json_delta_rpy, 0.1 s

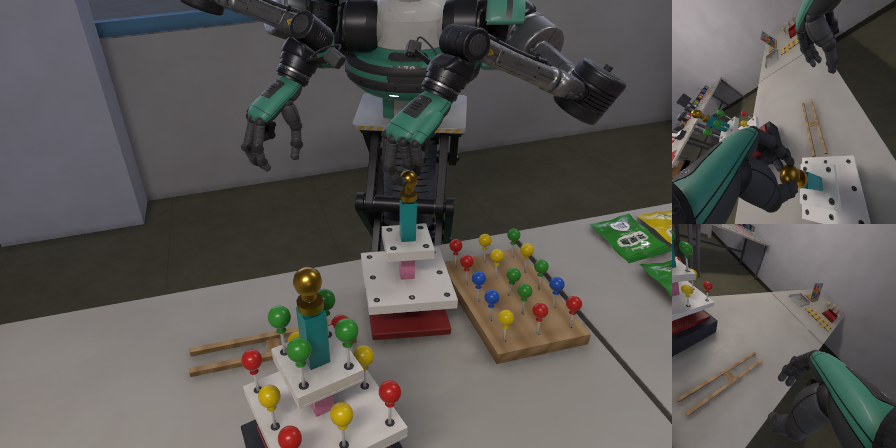R 507 -188 323, 6 6 -100, 70 -71 0, 45, tips 15 17 125, 23 77 125, 7 77 125, -10 41 66, -22 39 59. L 528 41 317, -3 4 -100, -69 72 4, 20, tips 15 -26 124, 25 -59 125, 4 -62 125, -10 -43 56, -22 -42 51. Base. Camera 1322 111 754, -80 -20 -56, -21 98 -6

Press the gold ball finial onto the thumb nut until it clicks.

{"left": {"grip": 0.05, "thumb": {"thumb_x": -2.6, "thumb_y": 16.4, "thumb_z": 9.3}, "index": {"index_x": 2.2, "index_y": -8.6, "index_z": 4.5}, "middle": {"middle_x": 0.2, "middle_y": -6.8, "middle_z": 4.0}}}
